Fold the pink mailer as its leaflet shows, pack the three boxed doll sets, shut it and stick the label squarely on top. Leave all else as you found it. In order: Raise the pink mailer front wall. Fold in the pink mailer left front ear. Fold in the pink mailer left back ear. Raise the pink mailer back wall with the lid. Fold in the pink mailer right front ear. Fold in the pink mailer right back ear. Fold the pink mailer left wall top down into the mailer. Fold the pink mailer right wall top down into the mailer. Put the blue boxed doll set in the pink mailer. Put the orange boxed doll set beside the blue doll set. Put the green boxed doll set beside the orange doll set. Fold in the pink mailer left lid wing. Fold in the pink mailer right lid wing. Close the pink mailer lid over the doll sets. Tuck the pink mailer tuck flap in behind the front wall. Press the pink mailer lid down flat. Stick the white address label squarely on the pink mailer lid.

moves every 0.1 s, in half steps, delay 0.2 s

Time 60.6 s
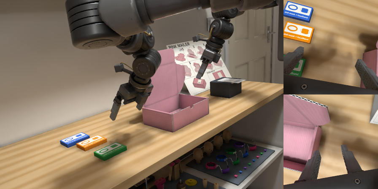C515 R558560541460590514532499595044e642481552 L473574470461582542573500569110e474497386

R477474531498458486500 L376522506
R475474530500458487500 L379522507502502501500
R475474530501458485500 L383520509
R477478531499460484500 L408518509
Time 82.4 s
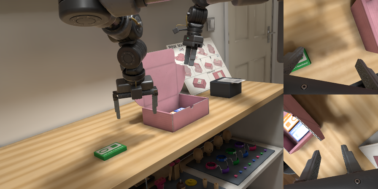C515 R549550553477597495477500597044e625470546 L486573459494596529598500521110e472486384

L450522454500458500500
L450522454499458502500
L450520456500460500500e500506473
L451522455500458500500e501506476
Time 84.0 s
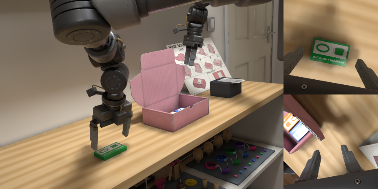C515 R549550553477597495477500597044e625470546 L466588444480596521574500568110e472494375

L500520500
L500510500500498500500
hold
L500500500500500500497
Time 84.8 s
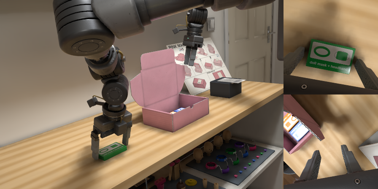C515 R550550553477597495477500597044e625470546 L466594444480596521573500568107e473497376

L500498500500500500497
hold
L500500500500500500497
hold
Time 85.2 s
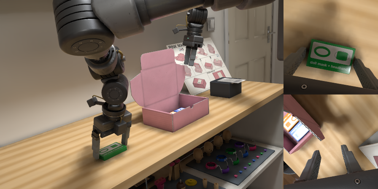C515 R550550553477597495477500597044e625470546 L466594444480596521573500568101e473497376

L502500501500500500497
hold
L501500498500500500497
hold
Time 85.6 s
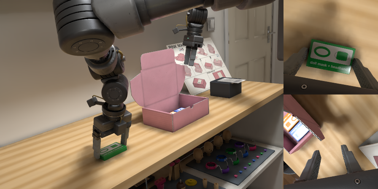C515 R549550553477597495477500597044e625470546 L466594444480596521573500568095e473497376

L500500500500500500497
hold
L500500500500500500497
hold
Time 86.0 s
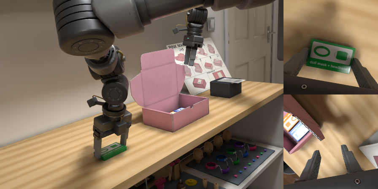C515 R549550553477597495477500597044e625470546 L466594444480596521573500568089e473497376

hold
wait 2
L508466502500502500500
L517438506500506500500
L528432516502518501500
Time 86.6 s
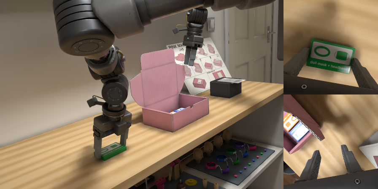C515 R550550553477597495477500597044e625470546 L466594444480596521573500568088e473496376

L538454526500530500500e496468512
L543468534498540499500
L543474538498542499500
L544476536500542500500
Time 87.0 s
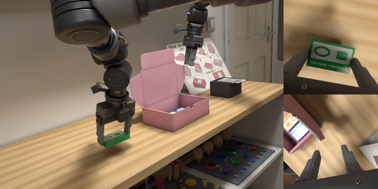C515 R550550553477597495477500597044e625470546 L472583447483595524582500557088e472490377

L544476536500542500500
L544474536500542500500
L544474536500542500500
L546474537501542498500
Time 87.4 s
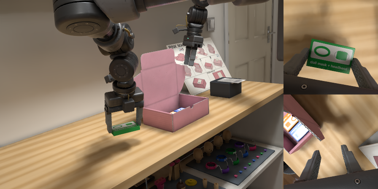C515 R549550553477597495477500597044e625470546 L480578455490596528595500532088e472487382

L544474536501542498500
L544474536500542500500
L544476536500542500500
L544478541500542500500
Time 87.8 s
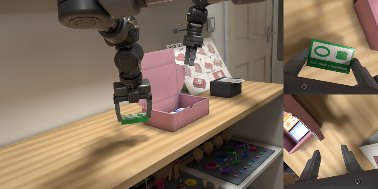C515 R549550553477597495477500597044e625470546 L489573462499596530600500504088e473485387

L543482543500542500500
L544490550500542500500e513486558
L544496554500542500500
L545502561500540500500
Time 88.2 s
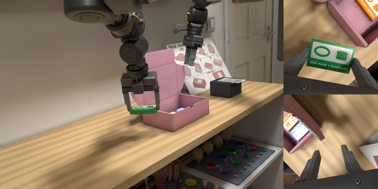C515 R550550553477597495477500597044e625470546 L497569470507596529597500475088e475482397

L546504564500542500500
L547506567500542500500
L543508565500540500500
L542516562500538500500
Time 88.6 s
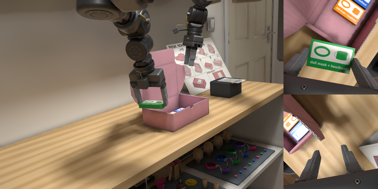C515 R550550553477597495477500597044e625470546 L506570482515596525586500449088e480482411

L536528552500532500500
L530550538500522500500
L522568527500512500500
L515578514
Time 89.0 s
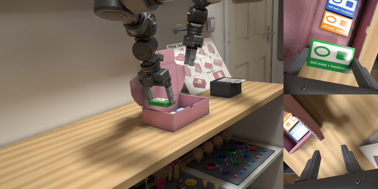C515 R550550553477597495477500597044e625470546 L513574493520596521572500430088e488485424

L509576509
L504564505
L504548502502500501500
L500526500
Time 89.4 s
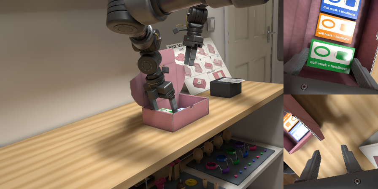C515 R549550553477597495477500597044e625470546 L516588496521596520569500428088e492494428

hold
L500500500
hold
hold
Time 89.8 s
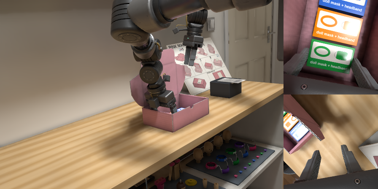C515 R549550553477597495477500597044e625470546 L516593496521596520569500428088e493497429

hold
L500498500500500500510
hold
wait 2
L498492499
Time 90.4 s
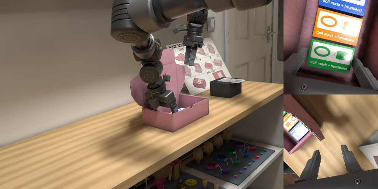C515 R550550553477597495477500597044e625470546 L516593497521596520569500428098e493497429

L494454495
L488412489500498500460
L479390480500494500460
L470394467500486500460
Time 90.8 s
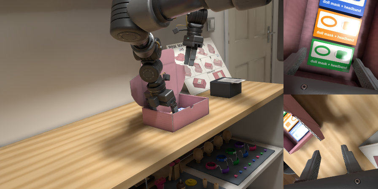C515 R549550553477597495477500597044e625470546 L516588496521596520569500428098e490492427

L455410452500476500460
L442422443498466499470
L432432440498460499500e457452417
L428436447498460499500
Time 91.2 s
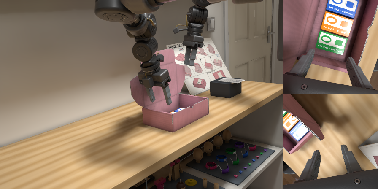C515 R550550553477597495477500597044e625470546 L509569489518596523577501436052e482480415

L420442468497462501500
L416448497495466502500
L408456527494470503500
L410462544492476503500
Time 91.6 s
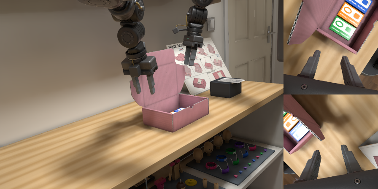C515 R549550553477597495477500597044e625470546 L494556480512596526591500458044e478472404

L437474535495486502500
L473488518
hold
hold
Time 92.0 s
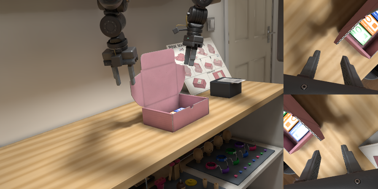C515 R550550553477597495477500597044e625470546 L480550487507597523596499472044e481469411

hold
hold
hold
L501502503
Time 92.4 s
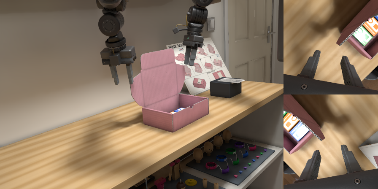C515 R549550553477597495477500597044e625470546 L480550486507597523596500472044e481469411

hold
L500502500
hold
hold
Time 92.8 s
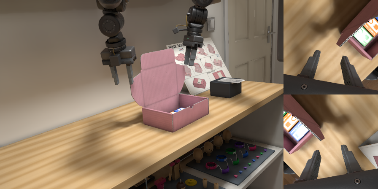C515 R550550553477597495477500597044e625470546 L480550487507597523596500471044e481469411

R488506489500500500493 L512504511500498500492
R475510478 L525510522
R466514469 L534512531500500500500
R465514468 L534514531
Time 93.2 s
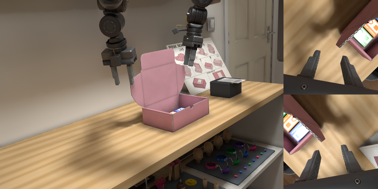C515 R547551551477597495477500597037e623471545 L482551489507597523596500472037e482470413

R465516468 L534512531
R468514470499500502463 L531512527500500500464
R485510477 L524506515
R502504483 L519504498
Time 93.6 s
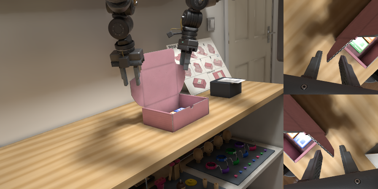C515 R541554545476597494477500597023e617473542 L488554495507597523596500472022e485472419

R511502488 L515502488
R516500490 L511502483
R515500488 L509502482
R515500488500504500500 L509500482500496500500
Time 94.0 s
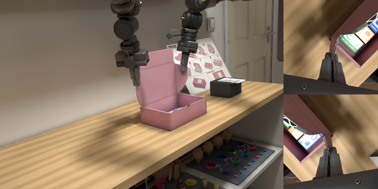C515 R541554542476597494476500597002e618473543 L491554494507597524596500472002e485472418

R511500488500516500500 L512502486500484500500
R509500487500532500500 L514502491502470501500
R507500486500542500500 L514502494502460501500
R506502483501542503500 L514502494502458501500
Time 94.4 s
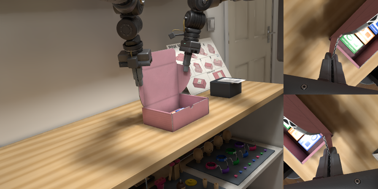C515 R543554539475597497485499599002e620474544 L494554492504597525598501480002e483473416

R505502482501542503500 L516502495504456502500
R503502481503542504500 L517504493505456503500
R503502481502542505500 L516504495505458503500
R501504480502542505500 L518504496507458504500
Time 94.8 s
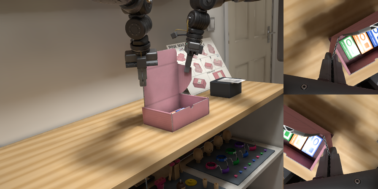C515 R544555536473596506513498599002e621476545 L497555491496596527600502508002e483474416

R500504482503540506500 L517504498507458504500e507502513
R500504482503540508500e484500492 L519504498508460502500e508502515
R498504481503540508500e480490490 L518506500510460503500e512500520
R498506481502540510500e478484486 L520506501510460503500e516492526
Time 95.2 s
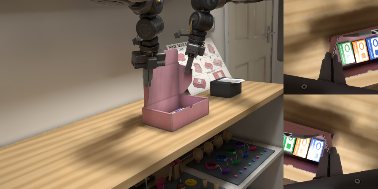C515 R544555533471594516539496592002e618477544 L501555491486594529594503535002e484475418

R499506479503540513500e476488485 L521506499512460504500e519482528
R499508479503538513500e472488484 L521508499513462505500e524480532
R499510479505536516500e470486480 L519510498515464506500e524480532
R502512479507532517500e466482478 L519512498519468507500e526490533
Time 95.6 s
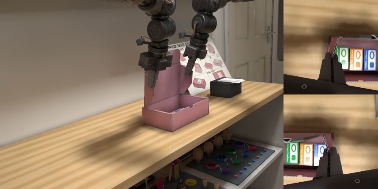C515 R544556529469591527562498578002e614474541 L504556491475591532581502558002e488472423

R507518479512524520500e465486475 L519516494521476511500e526492533
R509522478518516523500e465500475 L520520488523484516500e533498542
R514528478521508524500e460508473 L520526483525492522500e541506548
R518536478522502523500e452516466 L522532480524498524500e549516554
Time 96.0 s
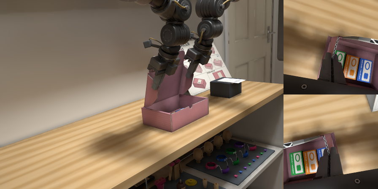C515 R545559525463583541575501566002e607471536 L508559489462584539570498572002e493471430

R527558474517496515500e457538469 L527556474516504517500e549532554
R532578469506492505500e474560480 L529574470504508509500e534546538
R524570474 L524566476
R510542489494496495500
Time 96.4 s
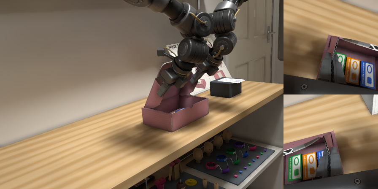C515 R549567520452571552574502567003e598477529 L512567484451571551571498571003e502476440

hold
hold
hold
L501504503496502498520
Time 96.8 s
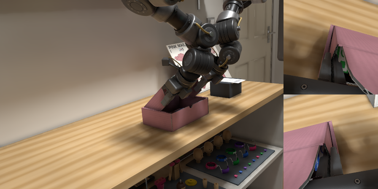C515 R551571519452572550573501568002e597480529 L513571483452572551571498570002e503479441

hold
hold
hold
L508498488494500495500
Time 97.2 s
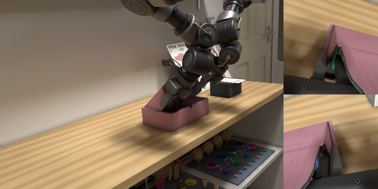C515 R551571519452572550573501568002e597480529 L514572483453572550572499569022e502479441

L528496467485500486500
L536492449481502481500
L530488441479506480500
L498484438483516480500
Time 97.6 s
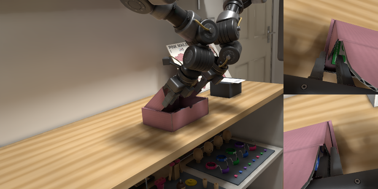C515 R551571519452572550573501568002e598480529 L518571478458579545572498569022e501477439

L460476439491526482500
L435468444498534483540
L433464454501538485540e394498290
L452460475502540483540
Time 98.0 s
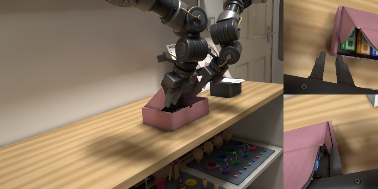C515 R551571519452572550573502568002e598480529 L514567466475586543581494558022e483473415

L472456497502540483540
L486454513503540486540
L491456518503540486540
L494456517501540485539
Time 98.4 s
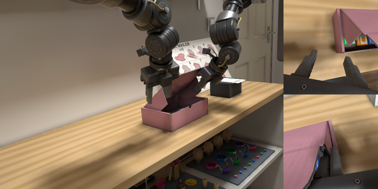C515 R550571519452572550573502568002e598481529 L507558464496587548592485535071e473473387

L492456516502540483500
L494456517502540483500
L494456517501538485500
L499460520501538485500
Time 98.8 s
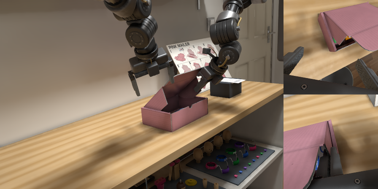C515 R550571519452572550573501568002e598481529 L506550467519586548596474509110e472471379

L505466525501540485500e505482525
L516478535501540485500
L528488546501540485500
L544500554499538484500
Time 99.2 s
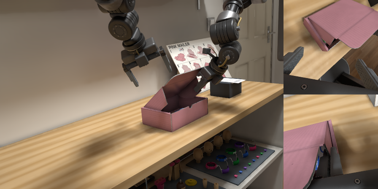C515 R550571519452572550573501568002e598481529 L506543471539582541592465484110e473467382

L553508563499538484500
L556512565501538485500
L556514565501540485500
L556512565501538485500
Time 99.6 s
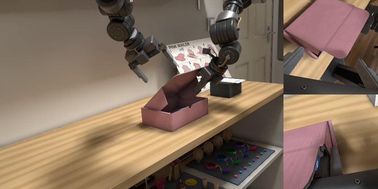C515 R551571519452572550573502568002e598481529 L515544483557577529581455461110e477470400

L556514562501536485500
L550518551500532487500
L543524534499524488500
L534530513498514490500
